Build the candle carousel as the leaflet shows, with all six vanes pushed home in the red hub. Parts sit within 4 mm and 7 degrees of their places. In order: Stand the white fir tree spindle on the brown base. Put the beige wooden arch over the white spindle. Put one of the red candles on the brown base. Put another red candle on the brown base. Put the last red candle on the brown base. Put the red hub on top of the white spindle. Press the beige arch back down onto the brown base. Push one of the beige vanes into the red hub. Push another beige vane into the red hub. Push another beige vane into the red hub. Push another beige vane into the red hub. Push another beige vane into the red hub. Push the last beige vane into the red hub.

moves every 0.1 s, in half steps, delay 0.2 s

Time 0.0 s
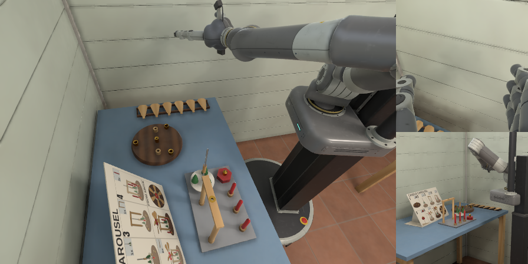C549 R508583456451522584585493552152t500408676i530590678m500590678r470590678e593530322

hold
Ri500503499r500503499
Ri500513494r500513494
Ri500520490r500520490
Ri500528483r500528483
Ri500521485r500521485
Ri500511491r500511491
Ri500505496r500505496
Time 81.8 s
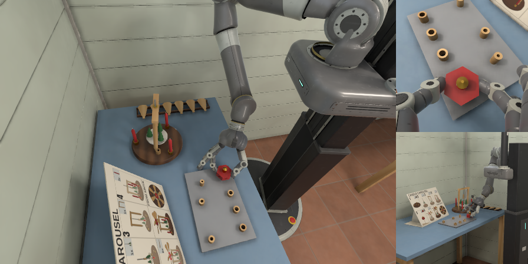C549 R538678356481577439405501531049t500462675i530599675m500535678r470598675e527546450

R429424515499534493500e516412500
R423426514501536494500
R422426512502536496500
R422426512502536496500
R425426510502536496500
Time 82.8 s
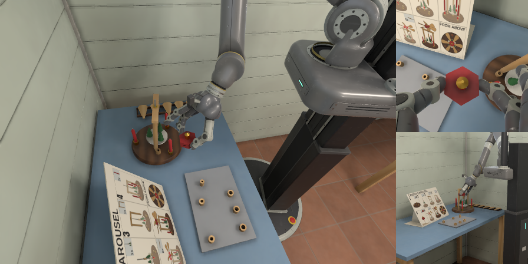C549 R499635365455581462443507582049t500462675i530598676m500535678r470594676e536495440

R440418531504536502500
R445422543504536505500
R448430553504536507500
R450446568504536507500
R451464579504536507500
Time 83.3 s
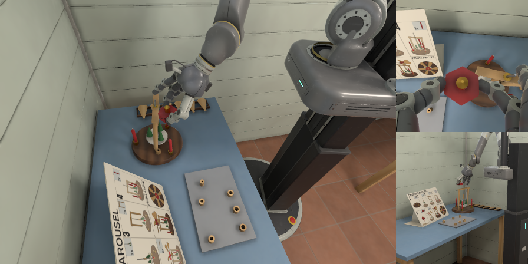C549 R482613374444581483475503597049t500462675i530598676m500535678r470594676e549471422

R455490581504530507500
R462516576502524506500
R475538554501516504500
R487548529
R496538511
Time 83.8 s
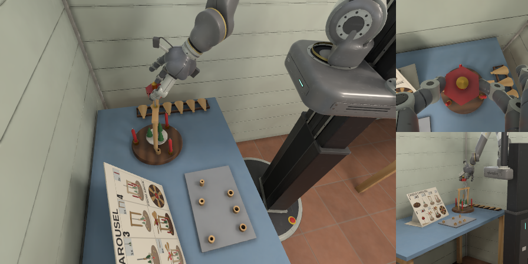C549 R470609395437578501503501600049t500462675i530598676m500535678r470594676e553467420

R500518503
R502506499
R502502499
hold
hold
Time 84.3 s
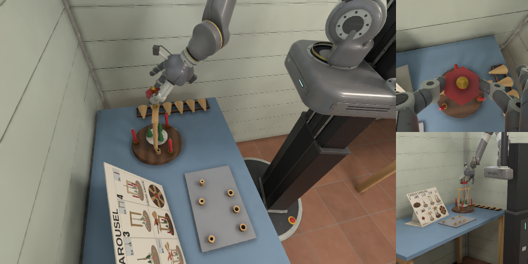C549 R469616397436577502504500600049t500462675i530598676m500535678r470594676e546474425

hold
R502504499500504500500
R502510499500506500500
R500512500
R500510500
R500510500
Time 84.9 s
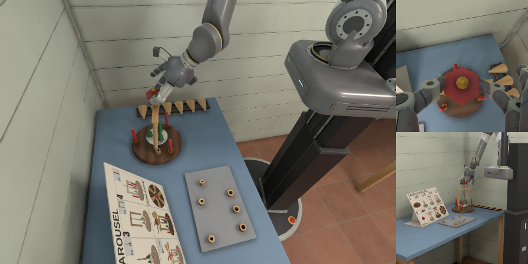C549 R469618397436577504507501600049t500462675i530598676m500535678r470594676e545475424

R497510500
R494508499
R493506501
R493506501
R492508499
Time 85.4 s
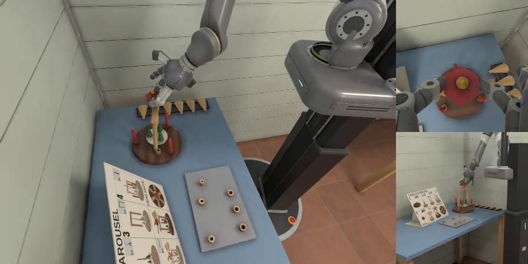C549 R468620397436577504507500600049t500462675i530598676m500535678r470594676e542478425

R492508499
R492506499
R493506498
R493506498t500517496m500474493
Rt500504499m500494499
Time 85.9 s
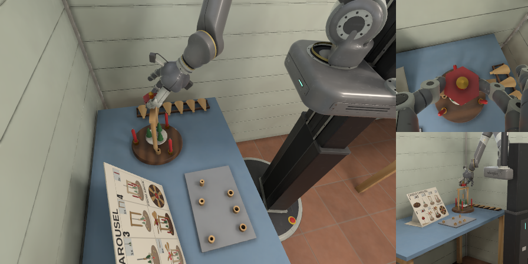C549 R466622397436577504507500600049t500462675i530598676m500535678r470594676e540480425

Rt500499500m500501500
Rt500497500m500502500
Rt500496500m500502500
Rt500495500i500503498m500504500r500504498
Rt500492500i500514491m500508500r500514493
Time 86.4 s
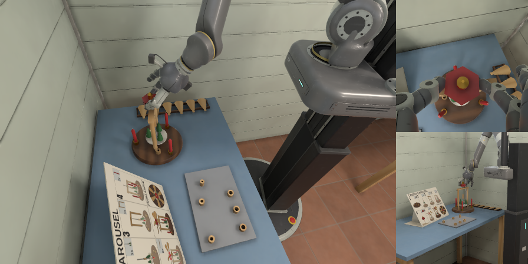C549 R465623397436577504507500600054t500460676i530598676m500538678r470594676e539481425

Rt500494500i500520487m500507500r500522488
Rm500504500r500520488
Ri500513490r500514490
Ri500508493r500509492
Ri500506495r500506495
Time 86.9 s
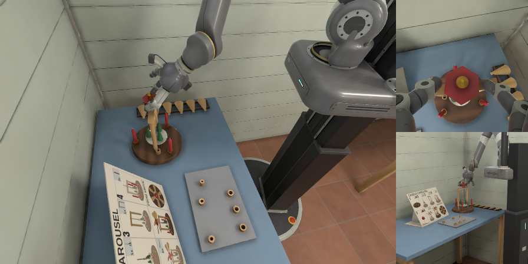C549 R465623397436577504507500600069t500453675i530617663m500545678r470616664e539481425

Rr500504497
hold
Rr500501499
R504496499
R514482499
R527466501
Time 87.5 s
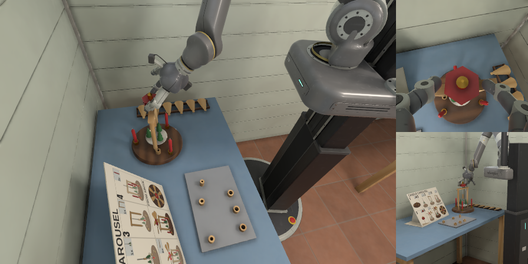C549 R465623397436577504507500600069t500453675i530624657m500545678r470624657e539481425

R540460508501496502500
R545466520501492504500t500506500m500494500
R543486540498484507500t500512500m500488500
R540506558498478510500t500512500m500488500
R531530565499474511500t500511500m500489500
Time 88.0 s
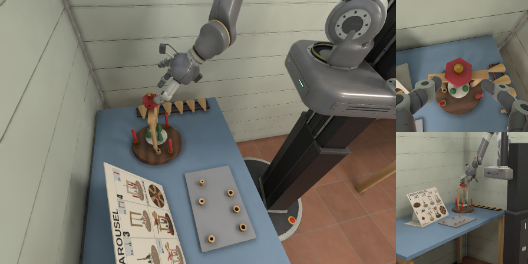C549 R475615399434576501502500600064t500455676i530624657m500542678r470625657e548473426

R518552566497472513500t500505499i500499501m500492498r500498502
R502568558496470514500t500503500i500501500m500497500r500500501
R484578550496468514500t500505499i500499501m500491498r500498502
R473578533497474513500t500502501i500500499m500500501r500500499
R466564512499482508500t500505499i500499501m500493498r500499501
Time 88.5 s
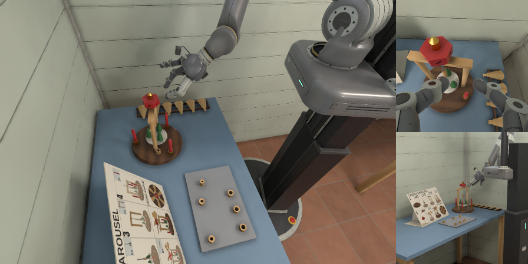C549 R479626415429568483477500597039t500466675i530625657m500529677r470625657e558488457

R467544498t500500501i500504496m500504501r500504496
R481522495498498501500i500505496
R493508498i500503497r500503497
R498502501500500500500r500504496
hold
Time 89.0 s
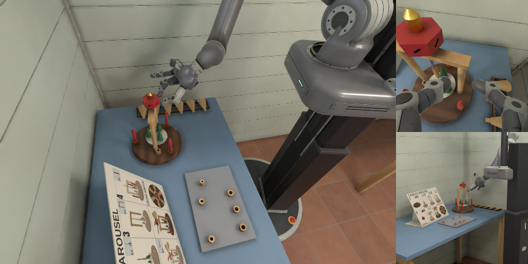C549 R472639417428564474466500594036t500469676i530624658m500528678r470622659e558509470

Rr500503497
hold
R496504498
R486514493
R475522489t500505500m500496500
